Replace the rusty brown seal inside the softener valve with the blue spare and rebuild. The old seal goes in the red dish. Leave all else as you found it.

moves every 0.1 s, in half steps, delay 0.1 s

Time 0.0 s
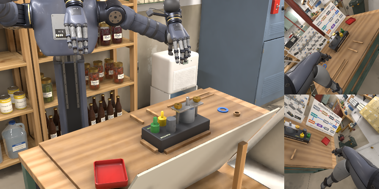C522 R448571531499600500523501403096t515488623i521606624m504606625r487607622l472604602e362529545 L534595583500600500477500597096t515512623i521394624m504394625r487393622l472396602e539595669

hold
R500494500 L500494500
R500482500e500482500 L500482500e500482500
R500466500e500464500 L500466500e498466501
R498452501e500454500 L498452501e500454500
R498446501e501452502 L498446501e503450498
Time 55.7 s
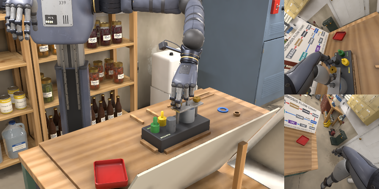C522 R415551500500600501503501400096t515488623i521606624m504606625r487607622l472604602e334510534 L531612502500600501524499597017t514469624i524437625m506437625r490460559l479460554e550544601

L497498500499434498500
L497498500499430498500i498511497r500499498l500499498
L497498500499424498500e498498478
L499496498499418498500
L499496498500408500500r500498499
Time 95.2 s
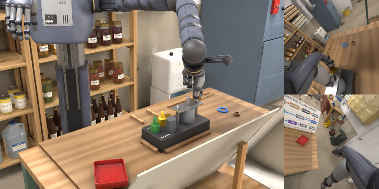C522 R415551500500600501504501400096t515488623i521606624m504606625r487607622l472604602e334510534 L549612515500600500466500406024t516473624i524434626m506434625r490457556l478458551e536534564

L498500501500604500500i500498500r500501502l500501501
L497500503500606500500i499498500m500499500r501504503l501503503e537502565
L500498503500606500500r500501505l500502504
L500500500500606500500r500501504l501502506e539524584
L500500500500606500500t499501500r500500507
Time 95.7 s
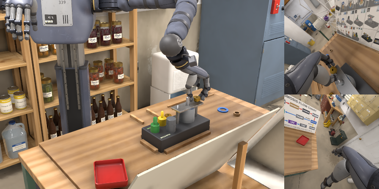C522 R415551500500600501504501400096t515488623i521606624m504606625r487607622l472604602e334510534 L548612515500600500403500476026t516473624i524432626m506433625r490459560l478461555e545535581

L501500502500604500500r500501505l501500504
L500498500498604501500r500500504
L498500501498606501500l500500502
L501500502498606501500
L501500502498602501500
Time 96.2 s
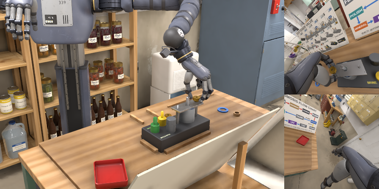C522 R415551500500600501503501400096t515488623i521606624m504606625r487607622l472604602e334510534 L548612516500600501426499567027t515474624i524432626m506433625r490460566l478461560e551542608

L501500502498590501500
L503500500498580501500
L503502500500574500500
L503500500500570500500
L503500500500568500500
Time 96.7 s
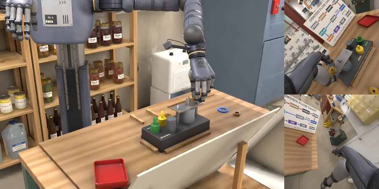C522 R415551500500600501503501400096t515488623i521606624m504606625r487607622l472604602e334510534 L548612516500600501491499600027t515474624i524432626m506432625r490460566l478461560e551544617

L502498499497558500500
L499500498497534500500
L500500500500512500500
hold
hold
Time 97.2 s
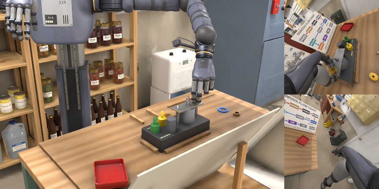C522 R415551500500600501503501400096t515488623i521606624m504606625r487607622l472604602e334510534 L549612516500600500519500598027t515474624i523432626m506432625r490460566l478461560e551543615

L498500501500498500500t500496500i500506499m500504500
L500500500500494500500
L500500500500488500500i500506500m500504500
L498500501500480500500t500501500i500499500m500505500
L498500501500462500500t501500500i499500500m500501500
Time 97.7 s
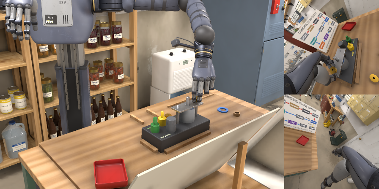C522 R415551500500600501503501400096t515488623i521606624m504606625r487607622l472604602e334510534 L549612516500600500510500600021t515472624i524436626m506436626r490460566l478461560e551543616

L500500503500444500500t501492498i499503498m500503498r500500499l501500499
L500500503500434500500t502485496i499507498m500506497r500500497l501500497
L500500500500428500500i499508498m499508497
L499498498500422500500t501486496i499509498m499509497r500500497l501500497
L500498500500416500500t501486496r500500497l501500497
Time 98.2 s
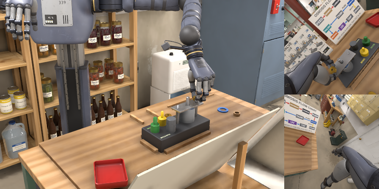C522 R415551500500600501503501400096t515488623i521606624m504606625r487607622l472604602e334510534 L548612516500600500452500588018t515470624i523436625m506436625r490460563l479461557e551543614

L500498500500406500500t501484495i499509497m500509496
Re500500500 L500498500500396500500t501483495i499510497m500509496r500500497l500500498e495484414
L500498500500392500500r500500497l500500498
L500498500502392499500t502482494i498510497m500510496
L500498500502394499500r500499498l500499498
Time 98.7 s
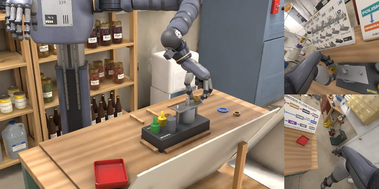C522 R415551500499600501503501400096t515488623i521606624m504606625r487607622l472604602e334510534 L549612515500600500401500514018t515470624i524438625m506437625r490460559l479461553e549540593

L500498500502394499500t502482495r500499498e469492404
L500498500500394500500t501487497i499506498m500507498
L500498500500394500500i499507498r499499499l500499499
L498498501500394500500t502484495i499508498m499508497e468506438
L498498501500404500500t503482494i498509497m499509496r500499499l500499499
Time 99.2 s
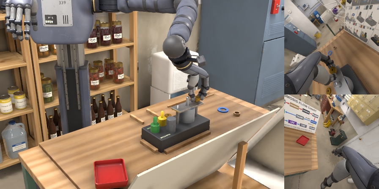C522 R415551500499600501503501400096t515488623i521606624m504606625r487607622l472604602e334510534 L549612515500600500433500425018t514470624i524438625m507437625r490459557l478459551e541540572

L500498500500436500500t503481494m499510496r500498499
L498498501500466500500i498510497l500499500
L498498501500478500500
L498498501500480500500t502482494
L500498500500480500500
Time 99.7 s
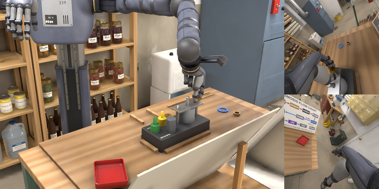C522 R415551500499600501503501400096t515488623i521606624m504606625r487607622l472604602e334510534 L549612515500600500467500406018t515470624i524437625m506437625r490457556l478458551e538542567

L500498500500478500500
L498498501500478500500
L498500501500480500500e495494491
Re500500500 L496502501501480502500e488470482
L498498501500482500500e484454480
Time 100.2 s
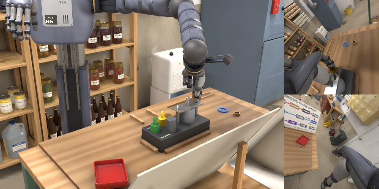C522 R415551500499600501503501400096t515488623i521606624m504606625r487607622l472604602e334510534 L549612515500600500486500401018t516470624i524437625m506438625r490457556l478458551e536540564

hold
L500498500
Lt500481494m500508497
hold
Lt500489497i499506498m500505498
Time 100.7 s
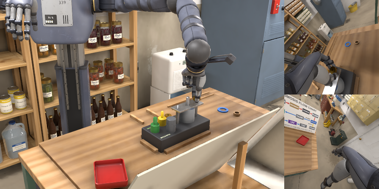C522 R415551500499600501503501400096t515488623i521606624m504606625r487607622l472604602e334510534 L549612515500600500490500401018t515470624i524437625m506437625r490457556l478458551e535536562

L498498501500502500500t500498500i500501500m500501500
L498498501500508500500t500501500i500499500m500499500
L500500500500514500500t500502500i500497500m500498500
L500500500500530500500t500503500i500497500m500497500
L500500500500564500500
L498500501500592500500t500501500i500498500m500497500
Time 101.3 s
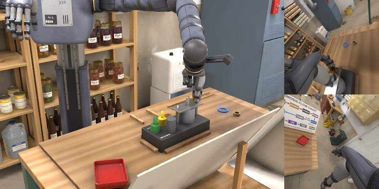C522 R415551500500600501503501400096t515488623i521606624m504606625r487607622l472604602e334510534 L549612515500600500472500404024t516473624i524434626m506434626r490457556l478458551e536535565

L500500503500604500500r500501501l500501501
L500500503500606500500r500500503l500500503e536500564
L500500500500606500500r500501504l500501504
L500500500498606501500r500503505l501503504e540522588
L500498500498606501500t499500500r500503504l501502505
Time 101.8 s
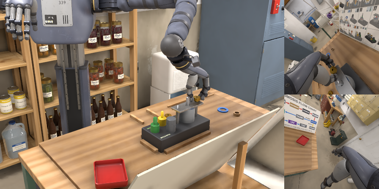C522 R415551500500600501504501400096t515488623i521606624m504606625r487607622l472604602e334510534 L548612515500600501405500469027t516474624i524432626m506432626r490458560l478459554e545535582

L501498502499604498500r500502504l500500503
L498498501499604498500r500500502l500500503
L500500503500606500500r500500502
L501500502498606501500r500500502
L501502502498600501500l501500501
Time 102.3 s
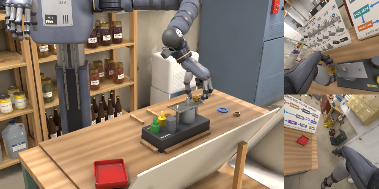C522 R415551500500600501504501400096t515488623i521606624m504606625r487607622l472604602e334510534 L548611516500600501421500561027t515474624i524432626m506432626r490460565l478461559e551542608

L503500500498590501500r500499501
L503502500500580500500
L503500500500574500500
L503500500498568501500
L503500500498566501500
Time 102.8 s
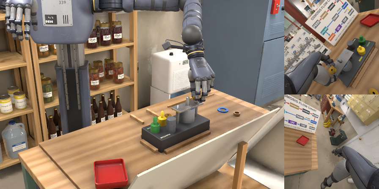C522 R415551500500600501503501400096t515488623i521606624m504606625r487607622l472604602e334510534 L548612516500600501487499599027t515474624i524432626m506432626r490460566l479461560e551544617

L502500499500556500500
L499498498500532500500
hold
hold
hold
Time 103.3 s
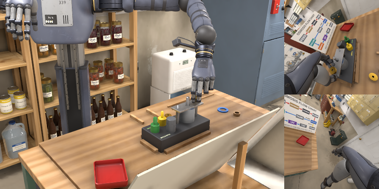C522 R415551500500600501503501400096t515488623i521606624m504606625r487607622l472604602e334510534 L548612516500600500518500598027t515474624i524432626m506432626r490460566l479461560e551543616

L501500502500498500500t500495500i500506500m500506500
L503500500500494500500
L501500502500488500500t500495500i500506500m500506500
L500500500500480500500t500497499i499502499m500502499
L498502501500462500500t501489497i499505498m500505497r500500498l500500498
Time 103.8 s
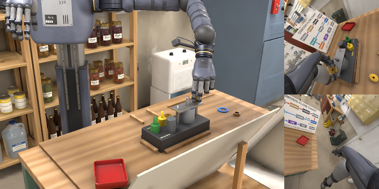C522 R415551500500600501503501400096t515488623i521606624m504606625r487607622l472604602e334510534 L549611516500600500512500599020t515471625i524437626m506436626r490460566l479461560e551543616

L500502503500444500500t502482494i498508497m500509496r500500497l500500497
L500500503500436500500t503480493i498510497m499510496l501500497
L500500500500428500500r500500497l501500497
L500498500500422500500r500500497
L500498500500416500500m500510496l500500498
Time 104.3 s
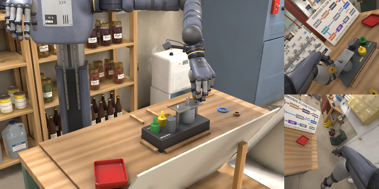C522 R415551500500600501503501400096t515488623i521606624m504606625r487607622l472604602e334510534 L548612516500600500459500591017t515469624i524437625m505437625r490460562l479461556e551543615

L500500497500406500500t502483495i498511497r500500497l500500498
Re500500500 L502498499500396500500e495484411
L502498499500392500500t502482494r500499497l500499498
L502498499502392499500
L500500500502394499500
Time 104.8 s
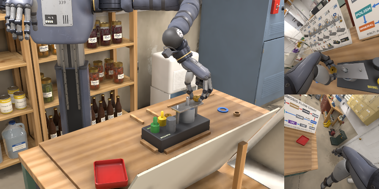C522 R415551500500600501503501400096t515488623i521606624m504606625r487607622l472604602e334510534 L549612516500600499403500524017t515470624i524438626m506438625r491460558l479460553e549539593

L500498500500394500500i499509497m500508497r499499499l500499498e470492406
L500498500501392502500
L501500502501392502500
L501500502500394500500r500499499l500499499e468506438
L500498500500404500500
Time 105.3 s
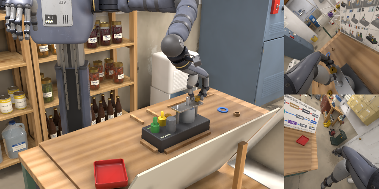C522 R415551500500600501503501400096t515488623i521606624m504606625r487607622l472604602e334510534 L549612515500600500426500433017t514470624i524438625m506437625r490458557l478459551e541539572

L500498500501434502500
L500500500501464502500
L500498500500476500500
L500498503499478498500
L501500502500478500500
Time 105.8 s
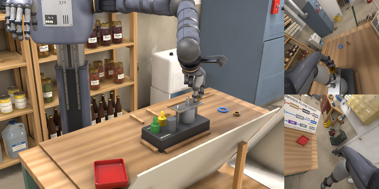C522 R415551500500600501503501400096t515488623i521606624m504606625r487607622l472604602e334510534 L549612515500600500466500406017t514470624i524438625m506437626r490458556l478458550e538541567

L500498500500478500500
L500498500500478500500
Re500500500 L498500501498480501500e493488488
Re500500500 L498500501498480501500e486460480
L500498500500484500500e485460481
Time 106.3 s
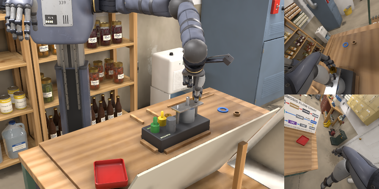C522 R415551500499600501503501400096t515488623i521606624m504606625r487607622l472604602e334510534 L549612515500600500485500401017t514470624i524438625m506437626r490458556l478458550e536538564

hold
hold
hold
L501498502500502500500t503484495i498508497m500508496r500499500
L500498500500506500500t501493498i499503499m500503499
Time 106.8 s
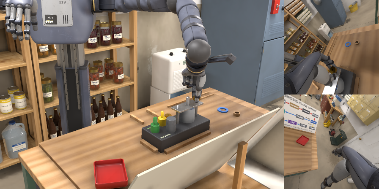C522 R415551500499600501504501400096t515488623i521606624m504606625r487607622l472604602e334510534 L549612515500600500490500401017t514470624i524438625m506437626r490458556l478458550e535536562

L498498501500512500500t500501500i500499500m500499500r500501500
L498498501499522498500t500502500i500498500m500498500r500501500
L501500502499554498500t500503500i500497500m500497500
L501500502500588500500t500503500i500497500m500497500
L498500501501604502500
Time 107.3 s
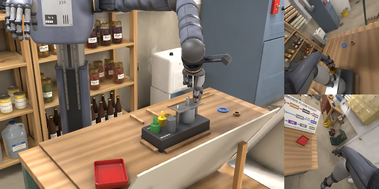C522 R415551500500600501503501400096t515488623i521606624m504606625r487607622l472604602e334510534 L549612515500600500460500408024t515473624i524435625m506434626r490458556l478458550e538534567

L498500501500606500500
L498500501500604500500t499500500i500499500m500499500r500500503l501502502e538508572
L498500501500604500500t500499500r500501503l501502505
L500500500500606500500r500501507l500501504e537526591
L500498500500606500500l500501506
